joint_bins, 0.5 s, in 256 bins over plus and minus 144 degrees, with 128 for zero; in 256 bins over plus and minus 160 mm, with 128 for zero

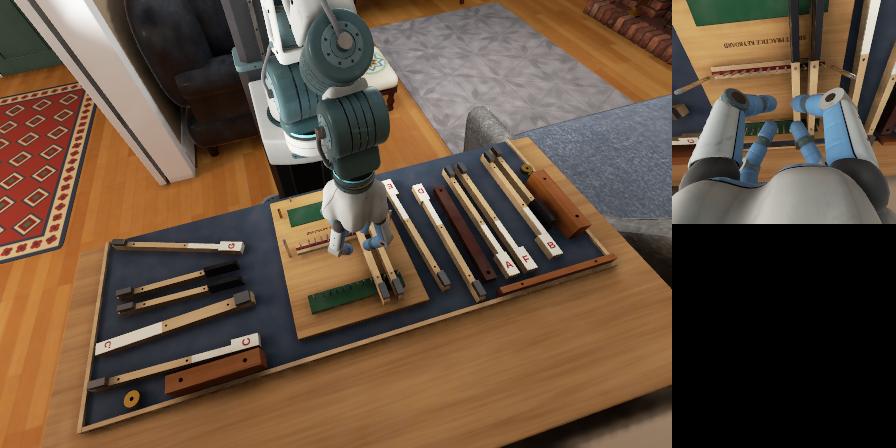R joints 0 -5 -7 144 0 42 -34, 452 20 110, 0 0 -100, 78 63 1, 34, tips 0 -26 158, 27 0 157, 0 26 157, -27 0 157. Torso joints 541. Base. Camera 751 -75 621, -55 11 -83, 29 96 -6

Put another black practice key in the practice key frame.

138 136 126 127 128 131 134 53 128 128 128 128 128 128 128 128 128 128 128 128 128 128 128 128
